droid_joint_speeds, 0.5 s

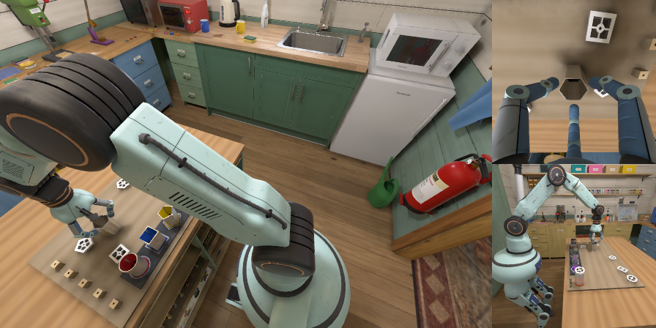R joints -12 32 90 -2 51 -44, 522 115 93, 0 0 -100, 53 85 0, 54, tips 0 -35 147, 31 17 147, -30 18 147. Torso joints 285. Base. Camera 1 141 669, 24 -57 -78, -92 -39 0

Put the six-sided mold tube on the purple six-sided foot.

[0.00, 0.04, 0.04, 0.00, -0.09, 0.00, 0.80, 0.000, 0.019, -0.003, -0.019, -0.009, -0.003, 0.021, -0.013, -0.005, 0.000, 0.000, 0.000, 0.000]
